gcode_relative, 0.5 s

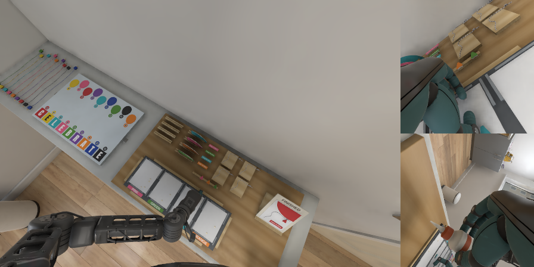R -58 -234 122, 75 57 -33, -64 74 -19, 27, tips 15 25 124, 24 67 125, 6 68 125, -11 43 55. L 195 27 27, 1 -1 -100, -86 51 -2, 12, tips 18 -28 107, 17 -66 108, 6 -43 72, -10 -40 64. Base. Head 3 69. Camera 216 3 873, 36 2 -93, 4 -100 0

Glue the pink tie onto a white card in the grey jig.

T1 G91 G1 X0.0 Y0.0 Z0.0 A0.0 B0.0 C0.0 S12.1
T2 G91 G1 X85.4 Y-24.0 Z6.0 A0.1 B0.5 C1.9 S10.8
